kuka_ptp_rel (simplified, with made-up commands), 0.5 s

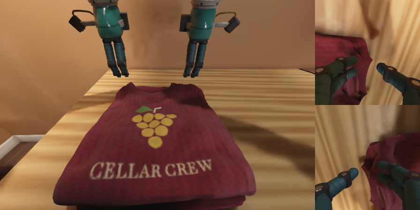R joints 82 42 -65 91 -108 88 70, 531 -101 134, 20 -1 -98, -97 11 -20, 32, tips 0 -25 145, 12 24 146, -12 25 146. L joints 87 47 -72 93 -103 82 72, 528 110 137, 21 0 -98, 97 12 20, 32, tips 0 25 145, 12 -25 146, -12 -25 146. Torso joints 482. Base. Head 0 38. Camera 194 0 250, 79 0 -62, 0 -100 0

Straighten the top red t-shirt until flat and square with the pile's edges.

R: PTP_REL {A1 1.20, A2 -6.79, A3 1.62, A4 -16.91, A5 9.42, A6 3.96, A7 -4.21}
R: GRIP(29.7)
R: SET_thumb({thumb_x 0.0, thumb_y -8.1, thumb_z 3.3})
R: SET_index({index_x 0.0, index_y 6.6, index_z 1.8})
R: SET_middle({middle_x 0.0, middle_y 6.8, middle_z 1.7})
L: PTP_REL {A1 0.06, A2 -5.49, A3 1.66, A4 -14.53, A5 10.89, A6 5.33, A7 -4.75}
L: GRIP(29.8)
L: SET_thumb({thumb_x 0.0, thumb_y -1.3, thumb_z 0.1})
L: SET_index({index_x 0.0, index_y 1.4, index_z -0.4})
L: SET_middle({middle_x 0.0, middle_y 0.8, middle_z -0.4})
